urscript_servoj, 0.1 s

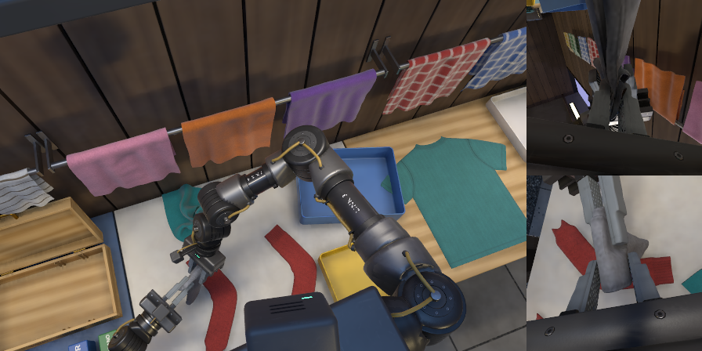R joints 79 1 -109 95 -47 1 68, 365 99 190, -25 40 -88, 90 42 -7, 33. L joints 25 53 -96 107 30 24 -163, 353 133 192, 42 -91 0, 86 40 32, 10. Torso joints 880. Camera 111 17 1284, 38 -17 -91, -39 -92 0
servoj([1.3745, 0.0133, -1.9087, 1.6635, -0.8173, 0.0192, 1.1818]) # right
rq_move(178) # right
servoj([0.4310, 0.9279, -1.6746, 1.8624, 0.5225, 0.4221, -2.8435]) # left
rq_move(231) # left
set_torso([0.880])

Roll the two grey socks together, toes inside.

servoj([1.3741, 0.0154, -1.9082, 1.6663, -0.8168, 0.0159, 1.1839]) # right
rq_move(150) # right
servoj([0.4311, 0.9277, -1.6748, 1.8630, 0.5216, 0.4217, -2.8434]) # left
rq_move(242) # left
